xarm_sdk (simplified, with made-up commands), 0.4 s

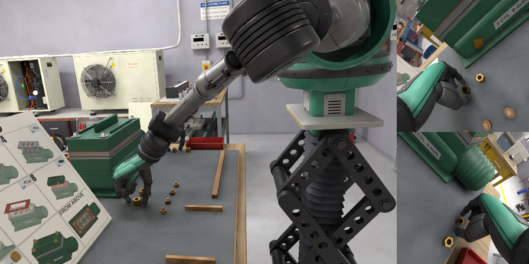R 477 -149 30, -1 -1 -100, 98 21 -1, 16, tips 15 25 124, 15 69 125, 7 44 75, -10 40 66, -21 39 60. L 485 244 29, 0 0 -100, -100 8 0, 16, tips 15 -25 125, 15 -69 126, 6 -44 74, -10 -40 67, -21 -39 60. Base. Camera 213 852 374, 16 -95 -27, -99 -15 -6
right.set_servo_cartesian([477.2, -148.7, 30.1, -179.4, 0.5, 101.8])
right.set_gripper_position(145)
right.move_thumb(15.2, 24.9, 124.5)
right.move_index(15.4, 68.9, 125.5)
right.move_middle(6.6, 43.6, 74.6)
right.move_ring(-9.8, 40.2, 66.3)
right.move_little(-21.3, 39.1, 59.5)
left.set_servo_cartesian([484.9, 243.8, 28.7, -180.0, 0.1, -94.6])
left.set_gripper_position(143)
left.move_thumb(15.0, -25.0, 124.7)
left.move_index(15.3, -68.8, 125.6)
left.move_middle(6.2, -43.6, 74.5)
left.move_ring(-9.7, -40.3, 66.5)
left.move_little(-21.2, -39.2, 59.6)
base.move(0.0, 0.0, 0.0)

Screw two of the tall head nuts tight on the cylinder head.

right.set_servo_cartesian([477.3, -148.7, 29.8, -179.4, 0.5, 101.8])
right.set_gripper_position(88)
right.move_thumb(15.2, 31.1, 123.0)
right.move_index(15.4, 62.8, 124.1)
right.move_middle(6.1, 43.5, 74.3)
right.move_ring(-9.8, 40.2, 65.3)
right.move_little(-21.4, 39.2, 58.9)
left.set_servo_cartesian([484.7, 243.7, 28.9, -180.0, 0.1, -94.6])
left.set_gripper_position(60)
left.move_thumb(15.0, -32.0, 124.7)
left.move_index(15.3, -61.6, 125.6)
left.move_middle(5.6, -43.8, 74.2)
left.move_ring(-9.8, -41.0, 66.2)
left.move_little(-21.4, -38.7, 59.2)
base.move(0.2, -0.1, 0.0)
